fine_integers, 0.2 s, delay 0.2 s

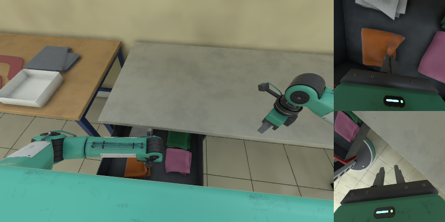R 446 -341 964, 0 0 -100, 75 -66 0, 29. L 347 132 691, -2 25 -97, 6 -97 -25, 4. Base. Head 6 54. Camera 127 6 1470, 58 6 -81, 10 -100 0
44596,-34145,96410,28627,12884,-21,2878,34721,13169,69094,-28889,-958,146,414,0,0,0,976,9471

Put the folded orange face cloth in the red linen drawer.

44601,-34152,96396,28626,12882,-23,2878,34605,16333,72341,-29442,-1081,152,181,-7,-2,0,975,9469
